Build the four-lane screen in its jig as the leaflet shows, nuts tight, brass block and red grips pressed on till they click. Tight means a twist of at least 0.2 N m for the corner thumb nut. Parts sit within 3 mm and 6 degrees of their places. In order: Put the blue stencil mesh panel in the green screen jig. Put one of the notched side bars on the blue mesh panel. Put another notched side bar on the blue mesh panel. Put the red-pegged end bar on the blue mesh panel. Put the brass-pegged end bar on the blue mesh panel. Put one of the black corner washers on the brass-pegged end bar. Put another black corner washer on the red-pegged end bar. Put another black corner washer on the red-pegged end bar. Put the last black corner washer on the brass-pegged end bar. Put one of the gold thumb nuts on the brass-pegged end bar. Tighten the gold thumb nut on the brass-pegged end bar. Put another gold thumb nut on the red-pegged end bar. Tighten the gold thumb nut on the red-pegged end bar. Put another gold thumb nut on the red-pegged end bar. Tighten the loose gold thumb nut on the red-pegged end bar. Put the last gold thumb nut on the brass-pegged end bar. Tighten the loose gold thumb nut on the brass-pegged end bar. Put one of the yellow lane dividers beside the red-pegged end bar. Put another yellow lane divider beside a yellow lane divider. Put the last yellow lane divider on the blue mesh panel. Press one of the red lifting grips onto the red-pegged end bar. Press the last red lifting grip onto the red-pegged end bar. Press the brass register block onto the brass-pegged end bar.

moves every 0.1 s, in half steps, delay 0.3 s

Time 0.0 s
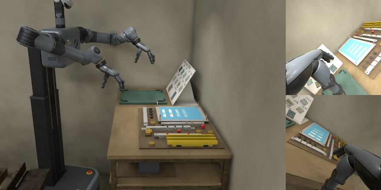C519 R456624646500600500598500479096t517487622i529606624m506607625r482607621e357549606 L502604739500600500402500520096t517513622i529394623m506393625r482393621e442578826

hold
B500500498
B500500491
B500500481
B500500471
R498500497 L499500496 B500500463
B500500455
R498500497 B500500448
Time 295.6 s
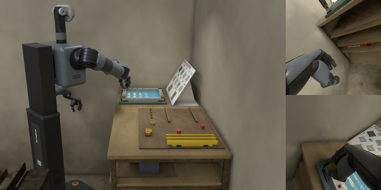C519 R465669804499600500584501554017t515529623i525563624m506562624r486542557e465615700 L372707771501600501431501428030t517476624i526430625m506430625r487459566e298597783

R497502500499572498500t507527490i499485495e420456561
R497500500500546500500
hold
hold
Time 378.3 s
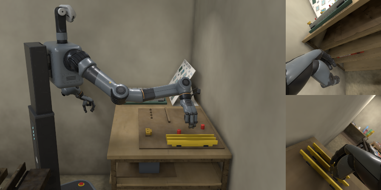C519 R563660589501600499513499401007t517537622i525561624m506560624r487540566e469623608 L397707767501600500414501449030t517476624i526430625m506430625r487459566e329597797

R502522499
hold
R500500500
hold
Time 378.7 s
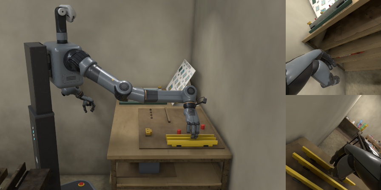C519 R564669579500600499501499400012t517532624i525561625m506561624r487541567e473619612 L397708767501600500414501449030t517476624i526430625m506430625r487459566e329597797

hold
hold
R499504498
R496510495500502500500
R495516494
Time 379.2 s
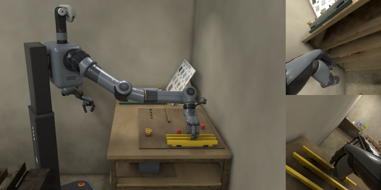C519 R565669579500600499501499400012t517532624i525561625m506561624r487541567e473619612 L397707767501600500414501449030t517476624i526430625m506430625r487459566e329597797

R496516495
R498514494
R499510493m500501500
R501506494
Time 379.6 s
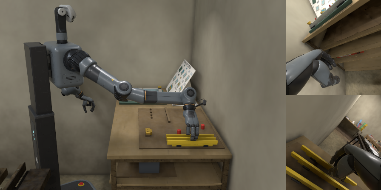C519 R564671579500600499500499400012t517532624i525561625m506561624r487541567e473619612 L397708767501600500414501449030t517476624i526430625m506430625r487459566e329597797

R500504497
R500506497
hold
R500502500
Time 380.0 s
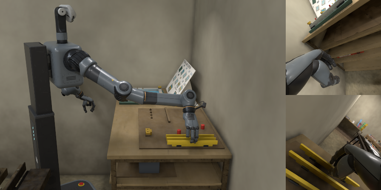C519 R564673577500600499500499400012t517532624i525561625m506561624r487541567e473620612 L397708767501600500414501449030t517476624i526430625m506430625r487459566e329597797

hold
hold
hold
Rt500506500i500495500m500496500
hold
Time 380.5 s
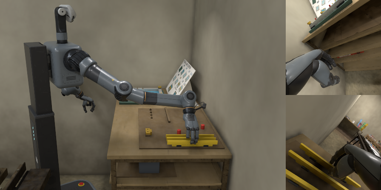C519 R564674577500600499500499400013t517532624i525561625m506562624r487541567e473620613 L397708767501600500414501449030t517476624i526430625m506430625r487459566e329597797

Ri500495500m500496500
Rt500505500i499494500m500495500
Rt500500499i500499500
Rt500506498i500497499m500498499r500500499
Rt502518493i499492496m500495496r500500497
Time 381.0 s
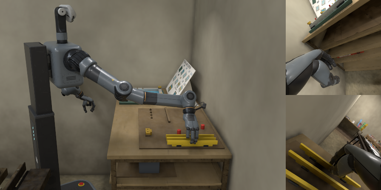C519 R564674577500600499500499400004t517537624i524557625m506558624r487541567e473620613 L397708767501600500414501449030t517476624i526430625m506430625r487459566e329597797

Rt504528488i499487494m500490494
Rt504530486i499485493m500488493r500500497
Rt504528487r500500497
Rr500500497
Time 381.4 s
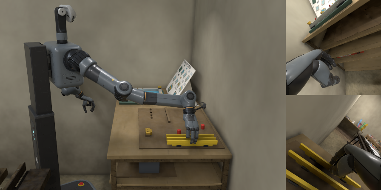C519 R564674577500600499500499400001t516539623i524556625m506556624r487541565e473620613 L397708767501600500414501449030t517476624i526430625m506430625r487459566e329597797

Rr500500497
Rr500500497
R500488500
R500468500r500501497
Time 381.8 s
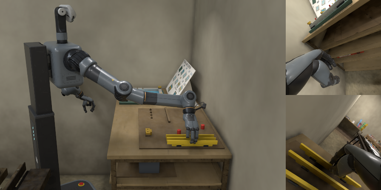C519 R564674577500600499500499400000t516539623i524556624m506556624r487541562e473620613 L397708767501600500414501449030t517476624i526430625m506430625r487459566e329597797

R494450515500496500500
R481436543500488500500e470516460
R466442573498482501500t505527487r500501499e460528460
R456460599498478501500
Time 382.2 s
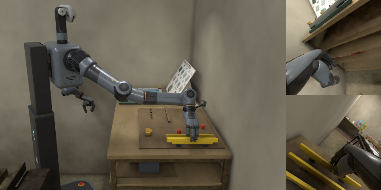C519 R564670577500600498501498400000t516539623i524556624m506556624r487541558e473619612 L397708767501600500414501449030t517476624i526430625m506430625r487459566e329597797

R451480613498476501500
R451490618500476500500
R451494618501476502500
R448494618500476503500e482526512
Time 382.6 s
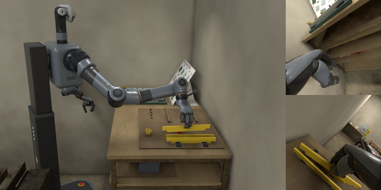C519 R556659595502600497515497401000t516540623i524556625m506556624r486542557e465625604 L397707766501600500414501449030t517476624i526430625m506430625r487459566e329597797

R451494613500476503500e486520514
R457498603501478502500e491520517
R463496598502478499500e507488489
R460496604500476500500e529442456
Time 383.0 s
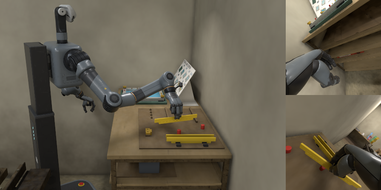C519 R546657620502600496533496406000t516540623i524556625m506556624r486542557e459633606 L397707767501600500414501449030t517476624i526430625m506430625r487459566e329597797

R452500610498474501500e541428462
R446504612500472503500e541442490
R447500616501472502500e538458513
R448498618501470502500e541466529
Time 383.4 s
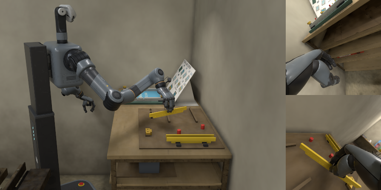C519 R537657643504600496549495413000t516540623i524556625m506556624r486542557e460629603 L397708767501600500414501449030t517476624i526430625m506430625r487459566e329597797

R449500619501470502500e540474545
R449500619501470502500e538480554
R448498618502470499500e534484562
R448500618502472499500e528492570
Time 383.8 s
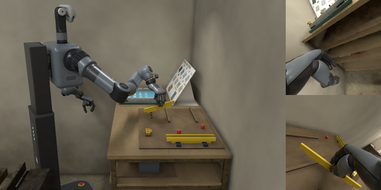C519 R526657668504600496567494426000t516540623i524556625m506556624r486542557e469619605 L397708767501600500414501449030t517476624i526430625m506430625r487459566e329597797

R450500617500472500500e525490577
R450500617500470500500e518496580
R450500617502470499500e510502584
R448500615502472499500e503504587
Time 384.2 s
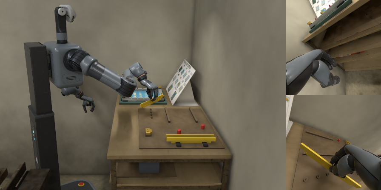C519 R515657694506600497581494442000t516540623i524556625m506556624r486542557e477616619 L397707767501600500414501449030t517476624i526430625m506430625r487459566e329597797

R450500614500474500500e497502589
R450500614500474500500e491498591
R448502615502474499500e487494590
R448502615502474499500e480490590
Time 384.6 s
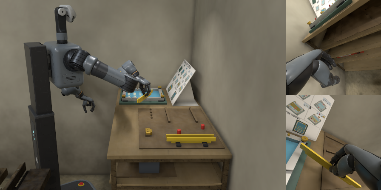C519 R503657723507600498593493463000t516540623i524556625m506556624r486542557e479616643 L397707767501600500414501449030t517476624i526430625m506430625r487459566e329597797

R450502614502476499500e474488590
R451502615503476500500e467486590
R450506614503476500500e460484588
R455512604502480499500e454484580
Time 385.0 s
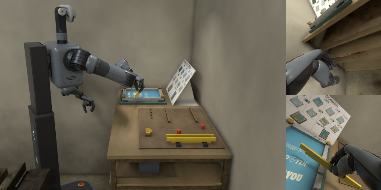C519 R493658745508600499597492479000t516540623i524556625m506556624r486542557e476615658 L397707767501600500414501449030t517476624i526430625m506430625r487459566e329597797

R460518591502482499500e452488569
R473524560503486500500
R490528526503492500500
R501520504502496499500
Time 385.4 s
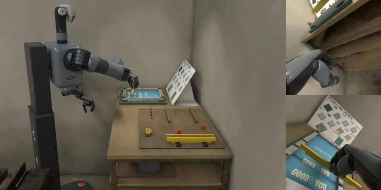C519 R483660769508600500600492495000t516540623i524556625m506556624r486542557e467611678 L397708767501600500414501449030t517476624i526430625m506430625r487459566e329597797

hold
hold
hold
R498500501501500502500
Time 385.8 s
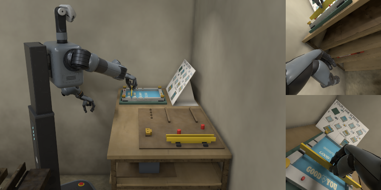C519 R480664775509600501600491501000t516540623i524556625m506556624r486542557e462611684 L397708767501600500414501449030t517476624i526430625m506430625r487459566e329597797

hold
Rt506527488i499484493
hold
hold
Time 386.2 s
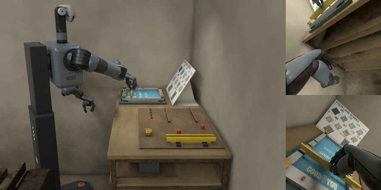C519 R480664775508600501600492501000t516540623i524556625m506556624r486542557e462611684 L397708767501600500414501449030t517476624i526430625m506430625r487459566e329597797

R500502500
R500506500501498502500
R500512500501498504500
R500514500501498504500
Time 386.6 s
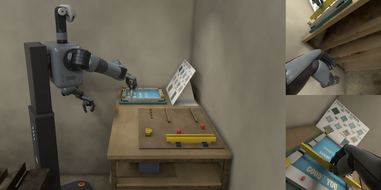C519 R480665775508600501600492501000t517540623i524556625m506556624r486542557e462611684 L397708767501600500414501449030t517476624i526430625m506430625r487459566e329597797

R500514500501498504500
R500514500
R500510500
R500506500
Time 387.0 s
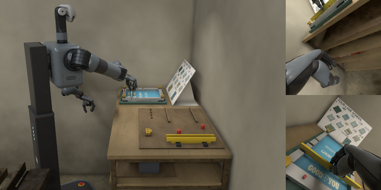C519 R480668775505600502600495502000t517540623i524556625m506556624r486542557e462613683 L397708767501600500414501449030t517476624i526430625m506430625r487459566e329597797

R500504500
hold
hold
hold
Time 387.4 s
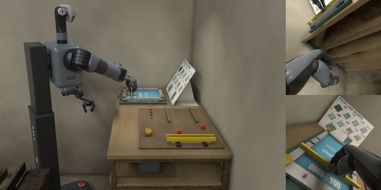C519 R480669775505600502600495502000t517540623i524556625m506556624r486542557e462613683 L397708767501600500414501449030t517476624i526430625m506430625r487459566e329597797

hold
R500502500
R500504500
R500504500
R500506500
R501506502
hold
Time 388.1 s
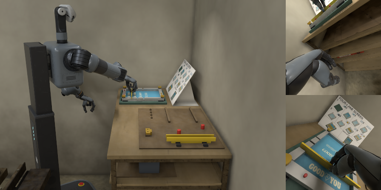C519 R480670775505600503600495502000t517540623i524556625m506556624r486542557e462614683 L397707767501600500414501449030t517476624i526430625m506430625r487459566e329597797

hold
hold
hold
Rt502514495i499491497m500494497
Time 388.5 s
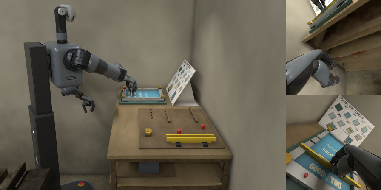C519 R480671775504600502600495502000t517540623i524556625m506556624r486542557e461614683 L397708767501600500414501449030t517476624i526430625m506430625r487459566e329597797

R500498500t501500500i500499500m500499500
Rt500499500i500501500m500501500
Rt500499500i500501500m500502500
Rt500499499i500502499m500502499
Rt500498500i500503500m500503500
Rt500497500i500504500m500503500
R500496500t500497500i500502500m500501500
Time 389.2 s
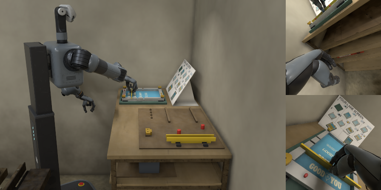C519 R480670775504600502600495502004t517537624i524558625m506558624r486542557e461614683 L397708767501600500414501449030t517476624i526430625m506430625r487459566e329597797

R500480500t500497500i500501500r500499505
R502466493500502500500m500500501r500498506
R518466458500510500500r500498507e532494470
R538476419500520500500r500499505e547504440
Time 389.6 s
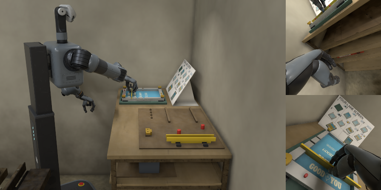C519 R480670775505600502600495502010t517534623i525561625m506561624r486542557e462613683 L397708767501600500414501449030t517476624i526430625m506430625r487459566e329597797

R551488393498524501500r500500504e549514420
R553496384498524501500e544516411
R553498384498524501500e538516409
R553498384498526501500e531512407
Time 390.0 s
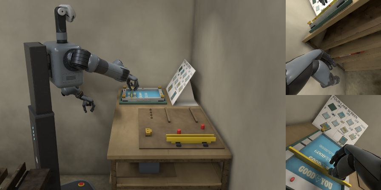C519 R485663764505600502600495493012t517533623i525561625m506561625r487540565e470614672 L397708767501600500414501449030t517476624i526430625m506430625r487459566e329597797

R553500384498528501500e522510409
R553500384497528500500e516506411
R554500381497530500500e512504412
R554500381498530501500e506500411
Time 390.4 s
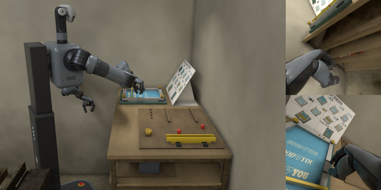C519 R495663742504600502597496477012t517533623i525561625m506561625r487540567e476616656 L397708767501600500414501449030t517476624i526430625m506430625r487459566e329597797

R555500382498530501500e500496413
R553500384498530501500e497492416
R553502384498532501500e493490421
R553500384498532501500e489488425
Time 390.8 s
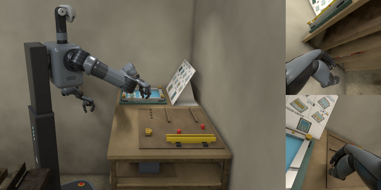C519 R507662716504600501590496457012t517533623i525561625m506561625r487540567e479617636 L397708767501600500414501449030t517476624i526430625m506430625r487459566e329597797

R552500385498532501500e487484429
R552500385500532500500e487480432
R552500385500532500500e485478436
R552500385498530501500e484476444
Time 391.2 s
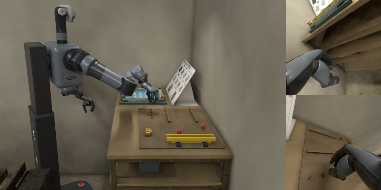C519 R520662687503600499576497435012t517533623i525561625m506561625r487540567e476614614 L397707767501600500414501449030t517476624i526430625m506430625r487459566e329597797

R553500384498530501500e483474450
R553500384500530500500e484474454
R552500385500530500500e485478461
R552500385500530500500e488478469
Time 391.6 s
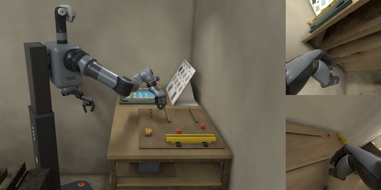C519 R529662665502600499560498420012t517533623i525561625m506561625r487540567e474610604 L397707767501600500414501449030t517476624i526430625m506430625r487459566e329597797

R552500385499528498500e490478475
R552500385499528498500e492482481
R552502385500528500500e496486488
R552502385500526500500e499492496
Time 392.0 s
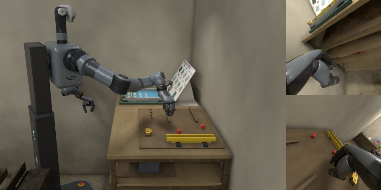C519 R541662639502600499541498409012t517533623i525561625m506561625r487540567e470605595 L397708767501600500414501449030t517476624i526430625m506430625r487459566e329597797

R552502385500524500500e505492503
R551506388500524500500
R548508396499522498500
R540514412499518498500
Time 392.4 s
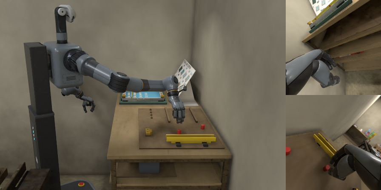C519 R554663611501600499518499402012t517533623i525561625m506561625r487540567e470601593 L397707767501600500414501449030t517476624i526430625m506430625r487459566e329597797

R526520443499512498500
R513526474499508498500
R503518495
hold
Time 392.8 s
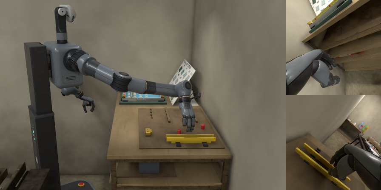C519 R562665591500600499504499400012t517533623i525561625m506561625r487540567e472603597 L397707767501600500414501449030t517476624i526430625m506430625r487459566e329597797

hold
R500500500
hold
hold
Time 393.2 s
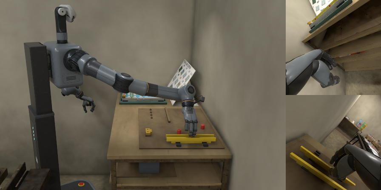C519 R564668587501600499500499400012t517533623i525561625m506561625r487540567e474605600 L397708767501600500414501449030t517476624i526430625m506430625r487459566e329597797

hold
R500504500
R500510500
R500516500498500501500
R500518497
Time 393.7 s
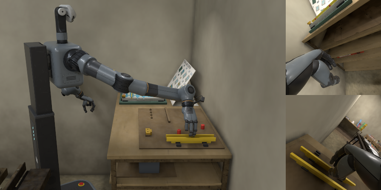C519 R564668587501600499500499400012t517533623i525561625m506561625r487540567e474605600 L397708767501600500414501449030t517476624i526430625m506430625r487459566e329597797

R500514497
R499508493
R499506493
R499506496
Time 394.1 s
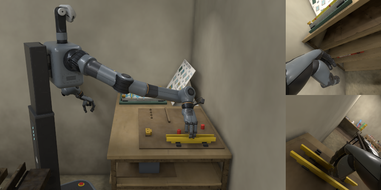C519 R564672587500600498501498400012t517533623i525561625m506561625r487540567e474606602 L397708767501600500414501449030t517476624i526430625m506430625r487459566e329597797

R500506497
hold
R500502500
hold
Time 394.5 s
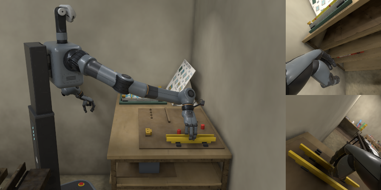C519 R564673586500600498501498400012t517533623i525561625m506561625r487540567e474607602 L397707767501600500414501449030t517476624i526430625m506430625r487459566e329597797

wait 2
Rt500505500i499495500m500495500
hold
Ri499494500m500494500
Rt500504500i499494500m500494500
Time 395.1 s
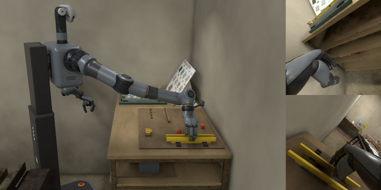C519 R564674586501600498501498400012t517533623i525561625m506561625r487540567e474607603 L397708767501600500414501449030t517476624i526430625m506430625r487459566e329597797

Rt501504499i500497499m500497499
Rt502516494i499493497m500493496r500500498
Rt503527488i499489494m500489493r500500497
Rt504529486i499486494m500487492
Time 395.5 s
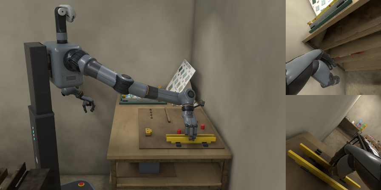C519 R564674586501600498501498400003t517536624i524556625m506556626r487540567e474607603 L397708767501600500414501449030t517476624i526430625m506430625r487459566e329597797

Rt504528487i499485494m500485492r500500497
Rr500500497
Ri499485493
Rr500500497
